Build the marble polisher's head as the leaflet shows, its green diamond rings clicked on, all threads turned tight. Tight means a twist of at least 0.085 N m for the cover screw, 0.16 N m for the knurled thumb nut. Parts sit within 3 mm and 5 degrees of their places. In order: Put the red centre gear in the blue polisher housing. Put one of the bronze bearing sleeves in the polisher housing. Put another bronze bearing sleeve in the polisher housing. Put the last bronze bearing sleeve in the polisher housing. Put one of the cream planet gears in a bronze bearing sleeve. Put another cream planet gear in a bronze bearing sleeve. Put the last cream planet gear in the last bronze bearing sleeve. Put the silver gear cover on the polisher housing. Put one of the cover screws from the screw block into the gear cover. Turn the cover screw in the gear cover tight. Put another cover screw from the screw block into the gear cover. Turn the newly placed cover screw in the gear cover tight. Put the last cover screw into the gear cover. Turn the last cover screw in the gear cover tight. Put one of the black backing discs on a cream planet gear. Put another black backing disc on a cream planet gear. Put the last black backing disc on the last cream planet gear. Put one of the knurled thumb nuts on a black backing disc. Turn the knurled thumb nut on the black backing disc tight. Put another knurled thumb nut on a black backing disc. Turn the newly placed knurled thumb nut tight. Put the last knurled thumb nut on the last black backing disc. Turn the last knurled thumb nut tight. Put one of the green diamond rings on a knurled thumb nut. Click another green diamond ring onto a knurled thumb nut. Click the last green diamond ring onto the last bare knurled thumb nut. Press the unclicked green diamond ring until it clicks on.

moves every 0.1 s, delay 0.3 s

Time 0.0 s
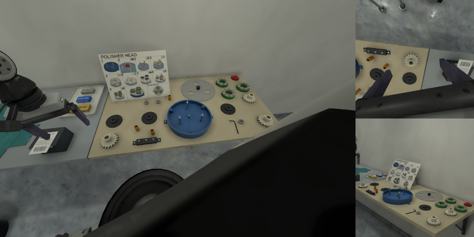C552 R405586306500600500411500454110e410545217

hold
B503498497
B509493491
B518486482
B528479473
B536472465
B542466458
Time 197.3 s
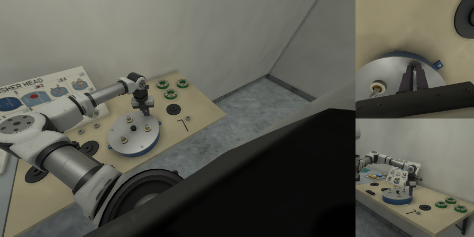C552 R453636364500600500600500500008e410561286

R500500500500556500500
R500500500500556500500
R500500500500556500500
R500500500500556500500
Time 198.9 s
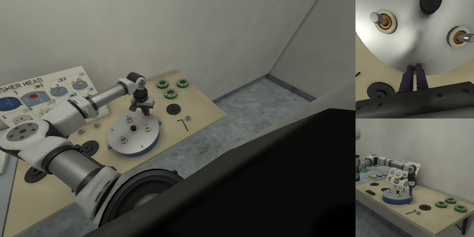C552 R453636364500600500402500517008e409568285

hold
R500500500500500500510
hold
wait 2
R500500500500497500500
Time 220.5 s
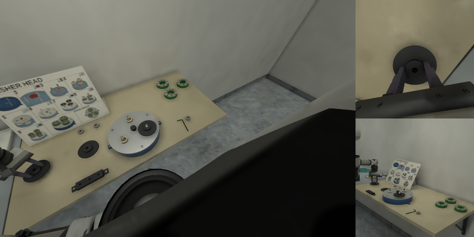C552 R334642288500600500467500405042e402576229

R550483518
R552488519
R553491519
R553492519e503495493
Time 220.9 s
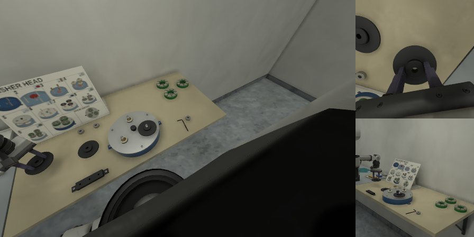C552 R349629294499600500467500406042e403567222

R553493519e501497498
R553493519
R553493520
R553492519
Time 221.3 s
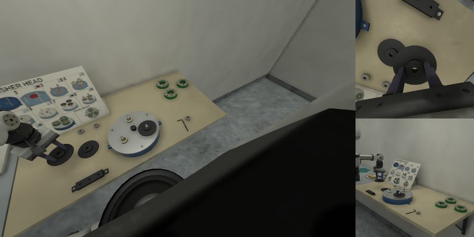C552 R371625301499600500467500406042e405563217

R553492519
R553492519
R552493519
R552494519
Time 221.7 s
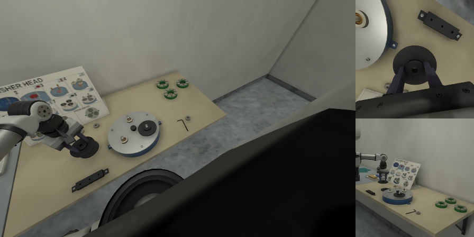C552 R394622309499600500467500406042e405561218

R551495518
R545499515
R535503512
R522506508
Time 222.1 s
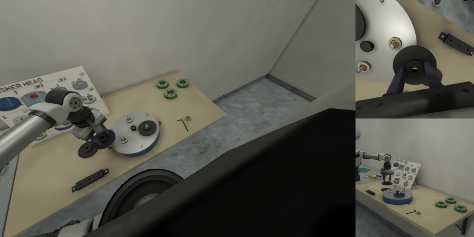C552 R416619317499600500467500406042e404557226

R511506504
R504504502
hold
R500500500
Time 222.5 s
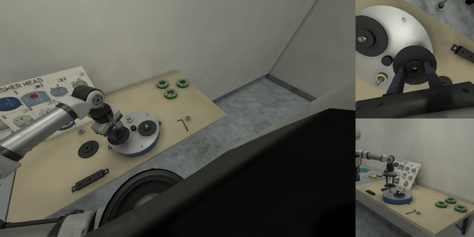C552 R429621321500600500467500405042e402556234

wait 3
R500502500
R500504500
R501507500
R501510500
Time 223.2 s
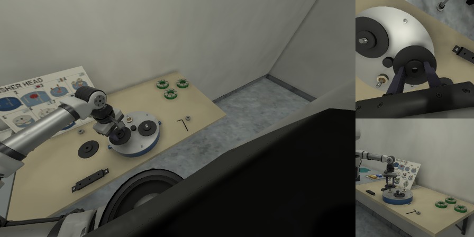C552 R430622321500600500467500406042e402556235

R500514500
R500517500
R500516500
R500511500
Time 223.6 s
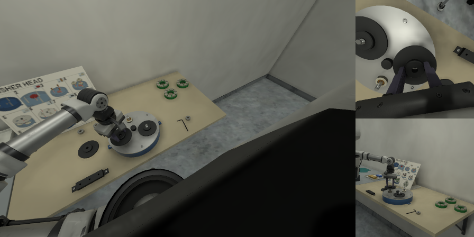C552 R430624321500600500467500406042e402558236

R500506500
hold
hold
hold
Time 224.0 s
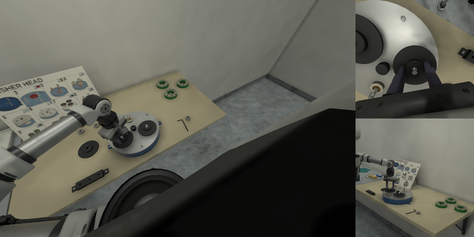C552 R430631321500600500467500405042e401561236

R500500500500500500516
hold
hold
hold
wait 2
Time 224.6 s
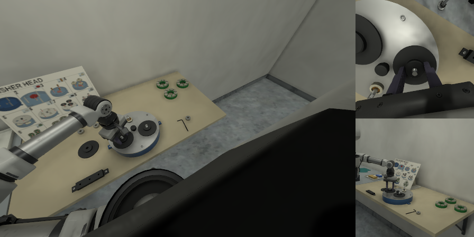C552 R430631321500600500467500406043e401561236

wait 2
R498484500
R493471499500500500516
R476474497
R459487495
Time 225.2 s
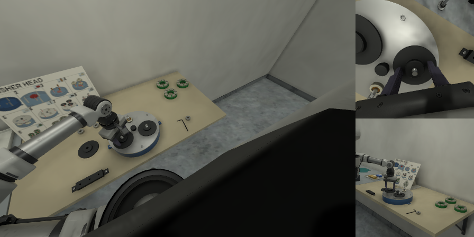C552 R430631321500600500467500406058e401561236

R450499493
R449506493
R450510493
R449512494
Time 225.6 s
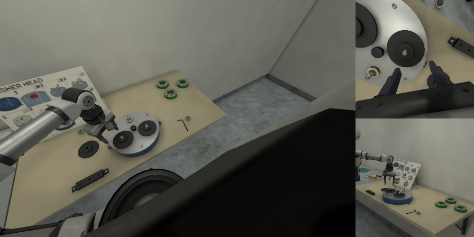C552 R418622320500600500467500406072e403557232

R450514494
R452515494
R460515494
R471514496
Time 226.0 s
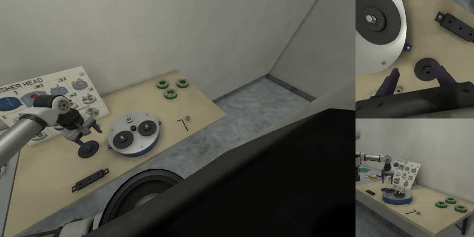C552 R396626318500600500467500406074e403561227

R483512498
R492509499500500501500
R498505500
hold
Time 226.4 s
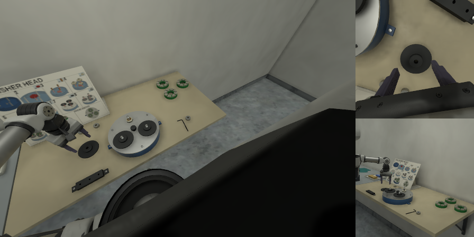C552 R381632315501600500467500406074e402565227

hold
hold
R500512501
R500524501
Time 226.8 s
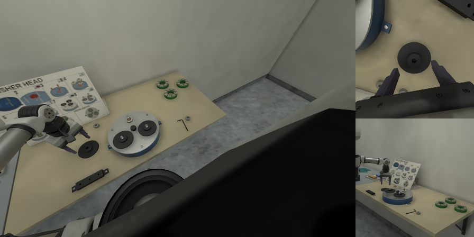C552 R380634315500600500467500406074e402567228

R501527501
R501521500
R500515500
R500510500
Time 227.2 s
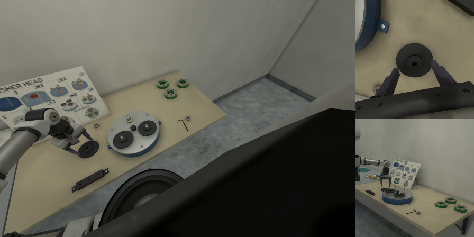C552 R380641316500600500467500406074e402569228

R500505500
hold
hold
R500500500500500500460
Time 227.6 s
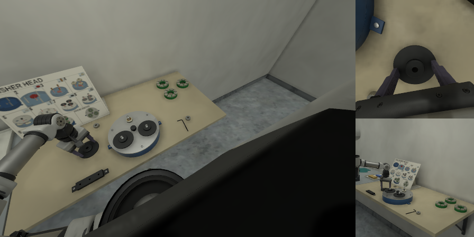C552 R380647316500600500467500405074e402573229

R500500500500500500460
R500500500500500500460
hold
R500500500500500500460
R500500500500500500460
R500500500500500500460
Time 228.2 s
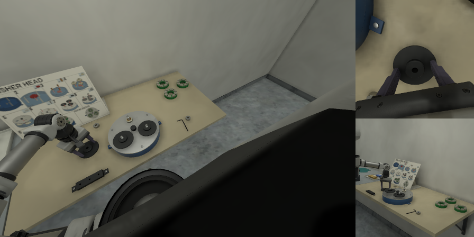C552 R380647316500600500467500405062e401573229

R500500500500500500490
R500500500500500500490
R500500500500500500490
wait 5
R501483501
R503465503
R511455508
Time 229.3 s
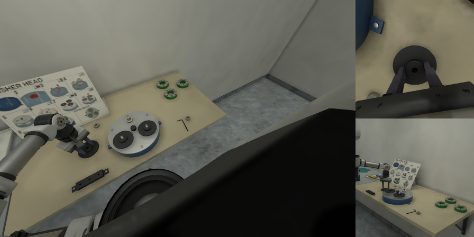C552 R380647316500600500467500406042e401573229

R520456516
R529464524
R536473529
R541482533
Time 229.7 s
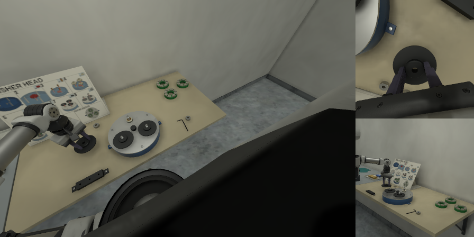C552 R383632318499600500467500406042e402567229

R543488534
R543492534e499497535
R543493534e500499536
R543495535
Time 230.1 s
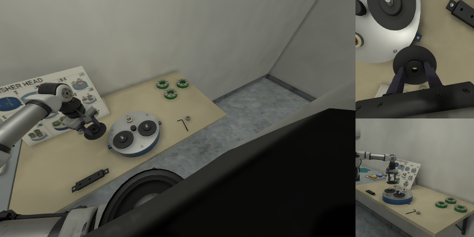C552 R399622331500600500467500406042e401559238

R542496534
R537499529
R529502523
R518506515
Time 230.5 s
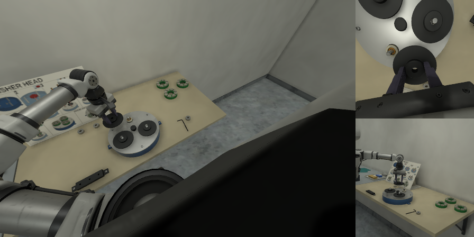C552 R418619345499600500467499406042e402558254

R509507507
R503505502
hold
hold
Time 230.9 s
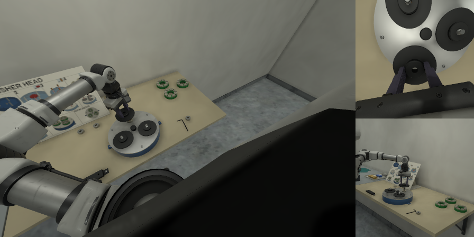C552 R428621354499600500467500405042e403558266

hold
R501501500
R502504500
R502508500
R500510500
R500514500
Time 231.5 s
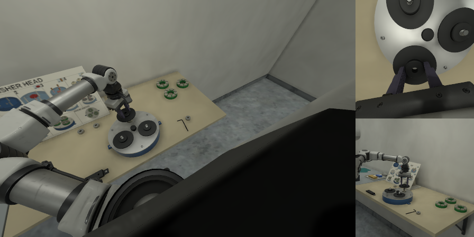C552 R429622354500600500467500406042e403559267

R500517500
R500515500
R500511500
R500506499
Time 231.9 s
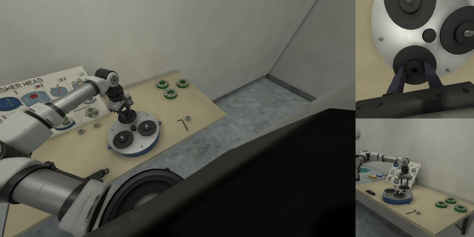C552 R429626354500600500467500406042e403561267

hold
hold
hold
R500500500500500500516
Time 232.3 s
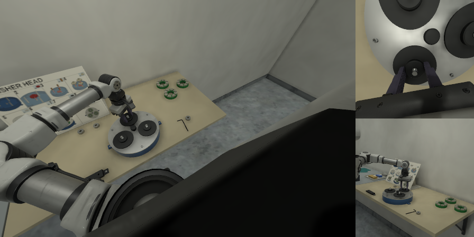C552 R430631354500600500467500406042e403563267

hold
hold
hold
hold
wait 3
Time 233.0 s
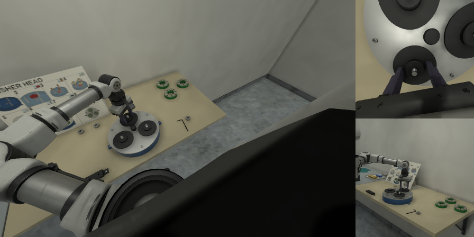C552 R429631354500600500467500406058e403563267

R499482500500499500500
R495467500500496500500
R481466500500483500500
R467477499500470500503
R458490499500463500500
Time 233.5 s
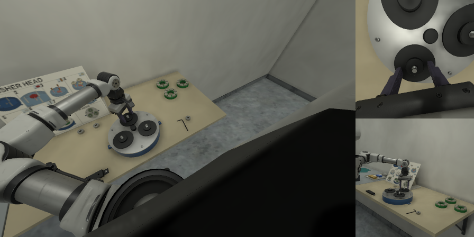C552 R429626354500600500468500405058e403562267

R456501498500461500500
R456509498500461500500
R456513498500461500500
R455514499500461500500
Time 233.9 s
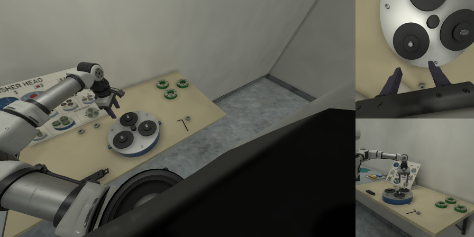C552 R415618354500600500512500401061e403556264

R455514499500460501500
R456515499500460501500
R458517498500462500500
R463518499500467500500
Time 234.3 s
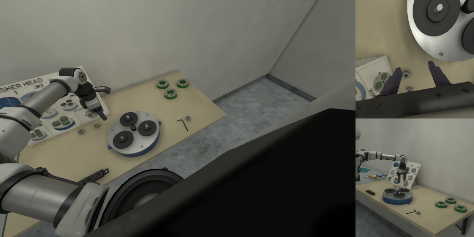C552 R396623353500600500565500424061e403558263

R470517499500474501500
R482514499500484501500
R491510500500492501500
hold
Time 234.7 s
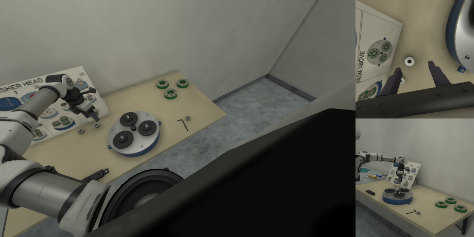C552 R379630353501600499594499467061e403562265

R499502500500499500500
hold
R500500500
R501502500
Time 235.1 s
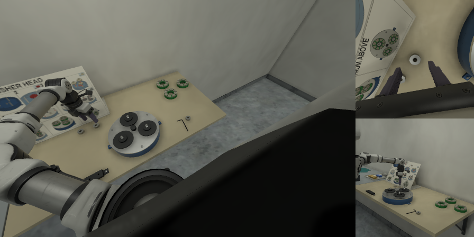C552 R375634353500600499598500478061e403565267

R501513500
R501525500
R501528501
R500524501
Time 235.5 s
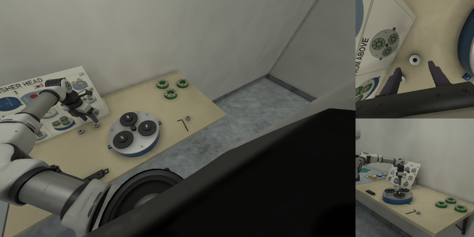C552 R375635353500600499598500478061e403565267

R500517500
R500511500
hold
R500501500
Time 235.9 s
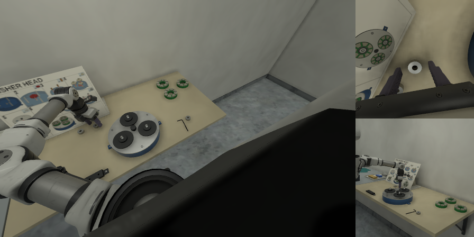C552 R375646353500600499598500478061e402570268

R500500500500500500460
R500500500500500500460
R500500500500500500460
hold
R500500500500500500460
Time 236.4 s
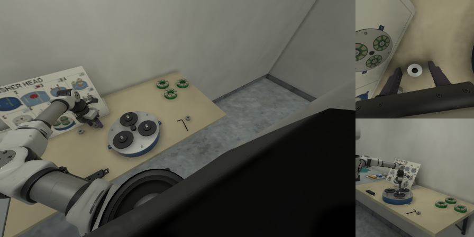C552 R375648353500600499598500478061e402572268

R500500500500500500469
hold
hold
hold
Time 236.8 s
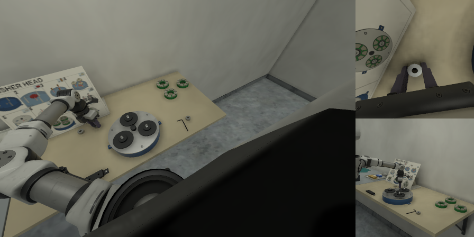C552 R375648353500600499598500478030e402572268

hold
R503483500500496500500
R507466500500490500500
R515462500500478500500
R523469501500467500500
R527477501500462500500
R528482501500461500500
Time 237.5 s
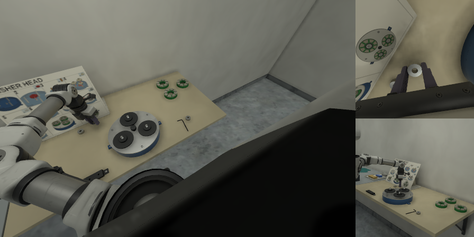C552 R378639353500600500599500489030e402568267

R528486501500460500500
R528489501500460500500
R528491501500460499500
R528492501500460499500
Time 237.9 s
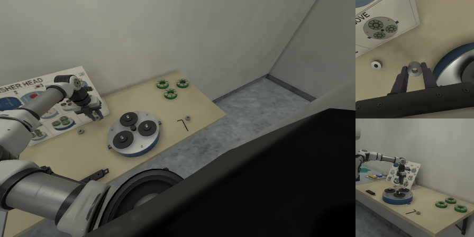C552 R389629353500600500590500543030e403559265

R528492501500460500500
R528492501500460500500
R528493501500460500500
R528493501500460500500
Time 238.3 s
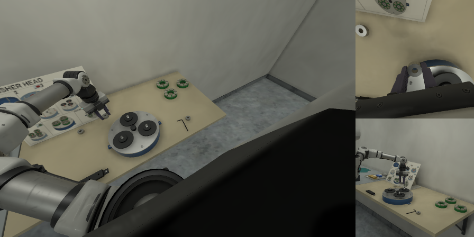C552 R401626354500600500551500586030e404553264

R527494501500460500500e502496502
R527494501500460499500e500501501
R527495501500459499500e498506502
R527496501500460500500e500501504
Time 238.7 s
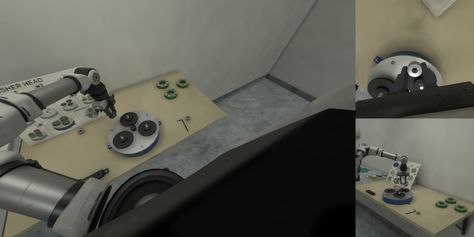C552 R413622354500600500495500600030e407545265

R524499500500466500500
R519501500500473500500
R513504500500482499500
R507505501500490499500
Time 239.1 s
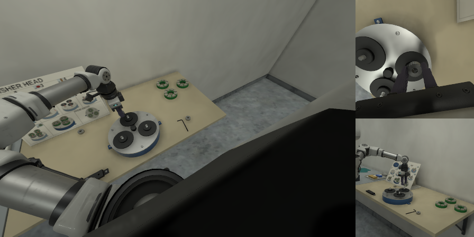C552 R424621354500600501441500581030e406547266

R502504500500496500500
hold
hold
R500499500500500500500
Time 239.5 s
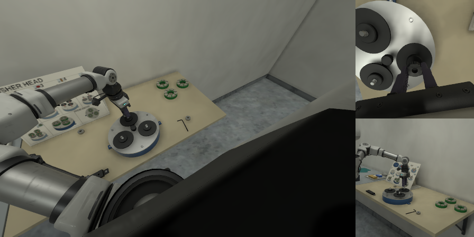C552 R429623354501600500424500565030e408545267

R500500500
R500502500
R500504500
R500506500
R501507500
R501508500
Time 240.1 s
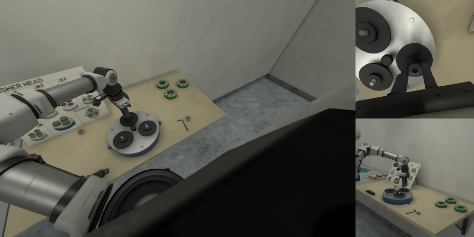C552 R429623354500600501424500565030e407545268

R500507500
R500504500
hold
hold
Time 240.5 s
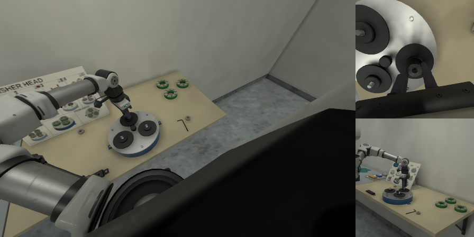C552 R429626354500600501424500565030e407546268

R500501500500522500500
R500501500500545500500
R500501500500555500500
R500501500500555500500
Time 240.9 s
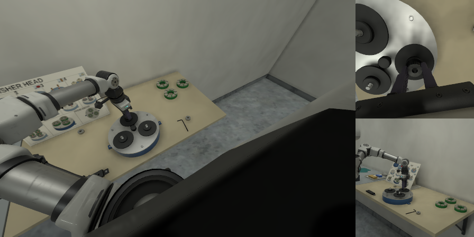C552 R429627354500600501426500567030e407546268

R500501500500555500500
R500501500500556500500
R500501499500556500500
R500501499500556500500e497513499
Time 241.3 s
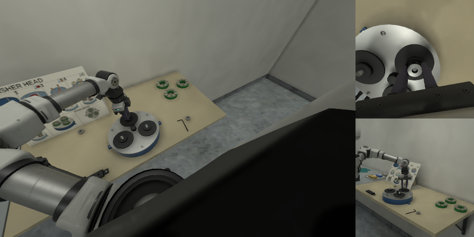C552 R429627354501600500495500600030e406550268

R500501499500556500500
R500501500500555500500
R500501500500555500500
R500501499500556500500
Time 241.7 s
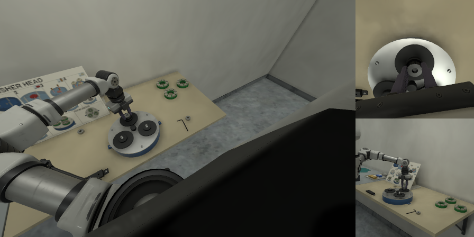C552 R429627354501600500569500572030e404555268

R500501499500556500500
R500501499500555500500
R500501500500555500500
R500501500501556500500
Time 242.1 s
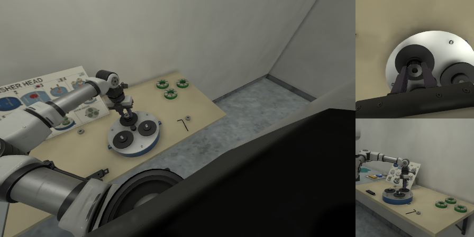C552 R429627354500600499600500499030e404558268

R500501500501556500500
R500501500500555500500
R500501500500555500500
R499501500500555500500
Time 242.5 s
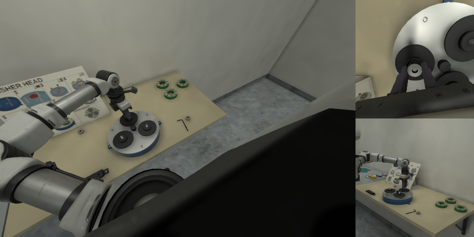C552 R429627354500600500568500427030e403561268

R499501500500555500500
R499501500500555500500
R500501500500556500500e499509500
R500501500501556500500
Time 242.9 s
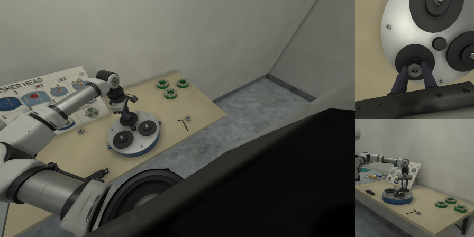C552 R429627354500600500494500400030e403563267

R500501500501555500500
R500501500500555500500
R500501500500555500500
R500501500500552500500
